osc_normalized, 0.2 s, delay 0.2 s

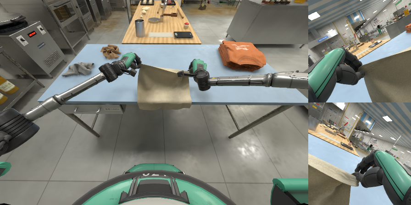R 664 -228 931, 63 -1 -78, 75 -23 61, 0, tips 16 46 122, 21 57 125, 4 55 124, -13 52 122, -28 54 109. L 656 89 968, 54 -35 -77, -76 19 -62, 0, tips 17 -43 123, 21 -55 125, 4 -50 126, -13 -47 122, -28 -50 109. Base. Head 0 48. Camera 117 0 1323, 60 0 -80, 0 -100 0

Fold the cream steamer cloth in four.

[-0.073, -0.003, -0.037, -0.006, 0.008, -0.001, 1.00, 0.000, 0.000, 0.000, 0.000, 0.000, 0.000, 0.000, 0.000, 0.000, 0.000, 0.000, 0.000, 0.000, 0.000, 0.000, -0.095, 0.002, -0.045, 0.003, -0.027, 0.001, 1.00, 0.000, 0.000, 0.000, 0.000, 0.000, 0.000, 0.000, 0.000, 0.000, 0.000, 0.000, 0.000, 0.000, 0.000, 0.000, 0.000, 0.000, 0.000, 0.000, 0.000]
